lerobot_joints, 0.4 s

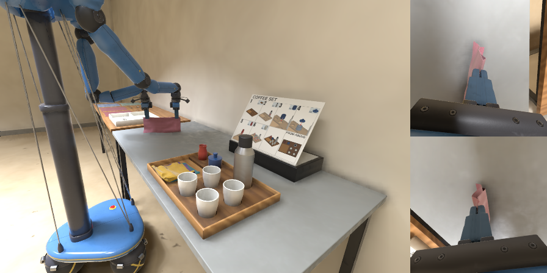R joints -28 39 47 6 -78 -126, 606 93 930, 9 17 -98, -45 -88 -19, 2. L joints -11 -7 112 -11 -102 -19, 408 197 929, 10 17 -98, 45 87 20, 2. Torso joints 798. Base. Camera -15 -1266 1233, 52 80 -30, 84 -54 2
{"right_j1.pos": -28.3, "right_j2.pos": 39.4, "right_j3.pos": 47.3, "right_j4.pos": 6.1, "right_j5.pos": -77.7, "right_j6.pos": -125.6, "right_grip.pos": 2, "left_j1.pos": -10.8, "left_j2.pos": -6.6, "left_j3.pos": 112.4, "left_j4.pos": -11.2, "left_j5.pos": -101.7, "left_j6.pos": -19.2, "left_grip.pos": 2, "t1.pos": 797.6, "forward.pos": 0.0, "left.pos": 0.0, "turn_left.pos": 0.0}

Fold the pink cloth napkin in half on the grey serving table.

{"right_j1.pos": -24.5, "right_j2.pos": 29.3, "right_j3.pos": 59.8, "right_j4.pos": 9.9, "right_j5.pos": -76.8, "right_j6.pos": -129.7, "right_grip.pos": 0, "left_j1.pos": -21.8, "left_j2.pos": -8.8, "left_j3.pos": 109.3, "left_j4.pos": -16.6, "left_j5.pos": -98.0, "left_j6.pos": -8.3, "left_grip.pos": 0, "t1.pos": 797.7, "forward.pos": 0.1, "left.pos": 0.2, "turn_left.pos": 0.0}
